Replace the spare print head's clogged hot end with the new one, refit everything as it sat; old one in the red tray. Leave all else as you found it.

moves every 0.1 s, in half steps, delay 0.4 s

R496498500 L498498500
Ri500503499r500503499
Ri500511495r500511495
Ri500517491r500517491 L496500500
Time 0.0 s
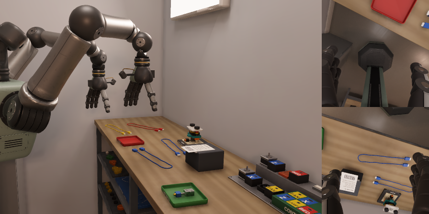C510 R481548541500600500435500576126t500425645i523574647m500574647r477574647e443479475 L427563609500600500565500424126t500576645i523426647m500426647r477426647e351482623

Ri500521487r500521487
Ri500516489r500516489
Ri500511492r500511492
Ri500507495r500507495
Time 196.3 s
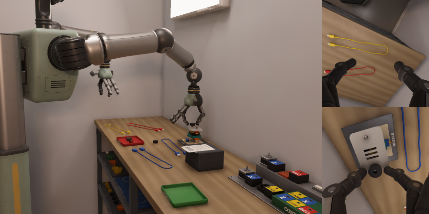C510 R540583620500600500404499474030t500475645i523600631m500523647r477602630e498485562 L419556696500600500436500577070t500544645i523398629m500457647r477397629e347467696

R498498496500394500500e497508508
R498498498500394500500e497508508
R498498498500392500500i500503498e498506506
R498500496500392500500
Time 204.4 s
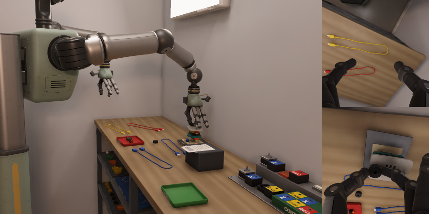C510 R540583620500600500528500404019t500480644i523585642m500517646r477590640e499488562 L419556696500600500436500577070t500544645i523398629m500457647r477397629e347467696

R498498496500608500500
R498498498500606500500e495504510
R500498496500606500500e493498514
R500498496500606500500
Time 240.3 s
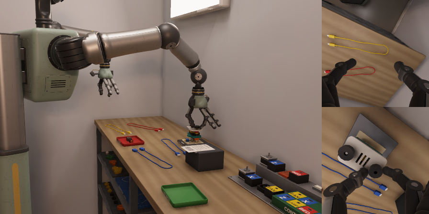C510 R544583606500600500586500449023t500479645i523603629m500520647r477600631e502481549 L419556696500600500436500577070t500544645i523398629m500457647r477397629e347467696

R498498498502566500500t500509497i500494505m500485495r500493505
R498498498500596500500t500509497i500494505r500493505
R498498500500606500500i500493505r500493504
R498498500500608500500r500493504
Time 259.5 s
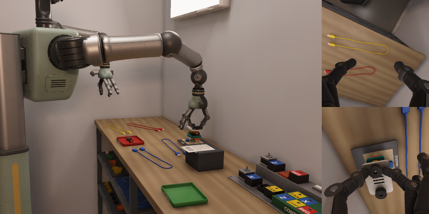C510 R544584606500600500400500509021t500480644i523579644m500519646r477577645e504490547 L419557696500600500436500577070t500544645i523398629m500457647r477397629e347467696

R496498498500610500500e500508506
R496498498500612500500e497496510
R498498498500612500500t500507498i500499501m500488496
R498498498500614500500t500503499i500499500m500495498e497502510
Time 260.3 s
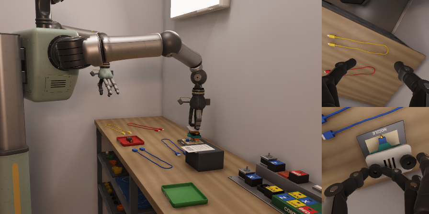C510 R544584606500600500520500598021t500480644i523579645m500518646r477578645e504490547 L419556696500600500436500577070t500544645i523398629m500457647r477397629e347467696

R498498498t500498500m500502500
Rt500497500
R498498498500494500500t500498500
R498498498500458500500t500499500i500508496m500501500r500508496
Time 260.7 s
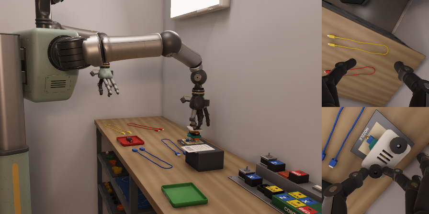C510 R544584606500600500558500582024t500478644i523579644m500520646r477578645e504489547 L419556696500600500436500577070t500544645i523398629m500457647r477397629e347467696

R498498498500416500500i500514492m500501500r500514492
R496498498500394500500t500499500i500514492m500501500r500514492
R496500498500388500500i500513491r500513492
R498498498500388500500i500511492r500510493
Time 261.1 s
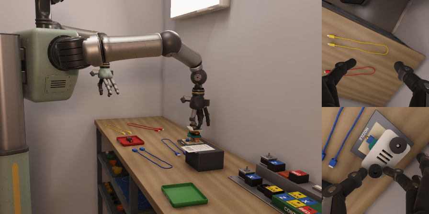C510 R544584606500600500553500585028t500476645i523579644m500522647r477578645e504489547 L419556696500600500436500577070t500544645i523398629m500457647r477397629e347467696

R498498496500388498500r500509493
R498498498502388498500i500505496r500507495e497496508
R498498498500388500500e500510506
R500498498500388500500
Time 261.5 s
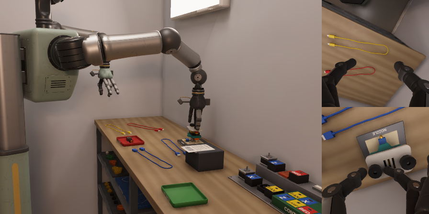C510 R544584606500600500478500597030t500475645i523596635m500523647r477594636e503485548 L419556696500600500436500577070t500544645i523398629m500457647r477397629e347467696

R498500498500388500500e497500508
R496498498500386500500e500508506
R498498498500386500500e500510506
R498500498500388498500
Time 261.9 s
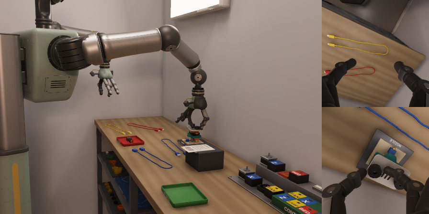C510 R544584606500600500413500549030t500475645i523602630m500523647r477602629e503484548 L419556696500600500436500577070t500544645i523398629m500457647r477397629e347467696

R498500498500390498500e500504506
R498498498500390500500e500508506
R498498498500386500500e500508506
R498498498500386498500e499506508
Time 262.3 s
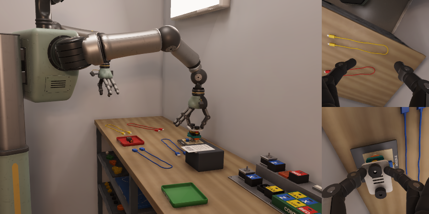C510 R544584606500600500406500467030t500475645i523602630m500523647r477603629e503484548 L419556696500600500436500577070t500544645i523398629m500457647r477397629e347467696

R498498498500388500500e500508504
R498498498500388500500
R498498498500388500500t500501500m500499500e498502506
R498498498500388498500t500504500m500495500
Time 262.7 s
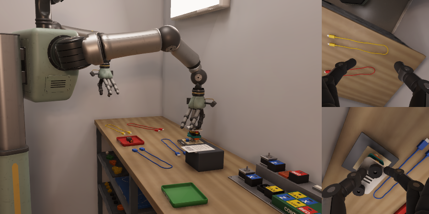C510 R544584606500600500460500408030t500475645i523602630m500523646r477603629e503484548 L419556696500600500436500577070t500544645i523398629m500457647r477397629e347467696

R498500496500394500500e497500508
R498496498500430500500t500504500m500495500
R498498498t500502500m500499500
Rt500502499m500495498r500499501
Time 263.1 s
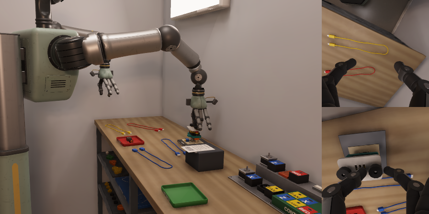C510 R544584606500600500542500409029t500475645i523602630m500522646r477603629e503484548 L419556696500600500436500577070t500544645i523398629m500457647r477397629e347467696

R498498498500500500500t500506498i500497503m500489496r500495504
Rt500509497i500493506m500484494r500494505
R498498500500504500500i500492506r500494505
R498498500502542500500t500510497i500493506m500485494r500494505
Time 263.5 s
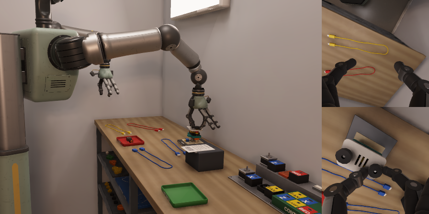C510 R544584606500600500575500434023t500479645i523602630m500519647r477602629e503483548 L419556696500600500436500577070t500544645i523398629m500457647r477397629e347467696

R496498500502586500500i500494505r500494505
R496498498500608500500t500509497i500493504r500493505
R498498498500614500500i500495503m500484494
R498498498500614500500
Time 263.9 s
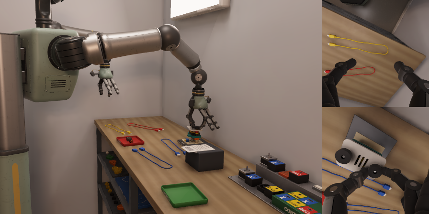C510 R544584606500600500572500430020t500480644i523595636m500517646r477597634e503484548 L419556696500600500436500577070t500544645i523398629m500457647r477397629e347467696

R498498498500612502500r500497502e499514508
R498498498500612502500
R498498500500612500500e497504512
R498498500500614500500e497498508
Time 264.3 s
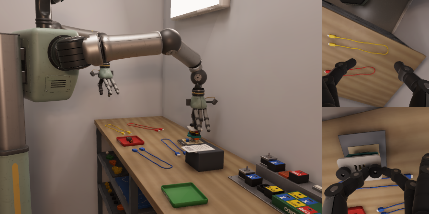C510 R544584606500600500501500400019t500480644i523585642m500517646r477589640e505489546 L419556696500600500436500577070t500544645i523398629m500457647r477397629e347467696

R498498498500614500500
R498498498500610500500e497500510
R498498498500608500500
R498498498500592500500e497500510
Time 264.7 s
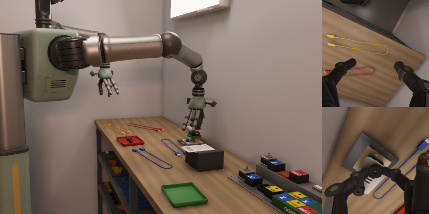C510 R544584606500600500426500432019t500480644i523583643m500517646r477587641e504490547 L419556696500600500436500577070t500544645i523398629m500457647r477397629e347467696

R498498498502572500500
R498498498500558500500e497500510
R498498498500556502500
R498498498500554500500e497502512
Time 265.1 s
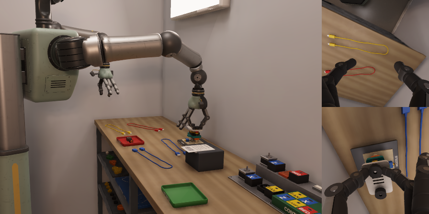C510 R544584606500600500400500506019t500480644i523583643m500517646r477587641e505490547 L419556696500600500436500577070t500544645i523398629m500457647r477397629e347467696

R498498498500554500500
R498498498500542500500
R498498498500488500500
hold
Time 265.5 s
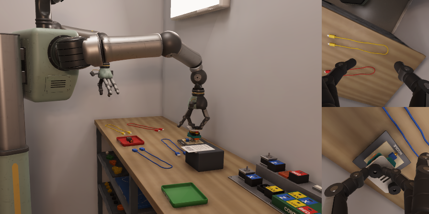C510 R544584606500600500413500549019t500480644i523583643m500517646r477587641e504490547 L419556696500600500436500577070t500544645i523398629m500457647r477397629e347467696

hold
hold
hold
Rt500506498i500504498m500490497
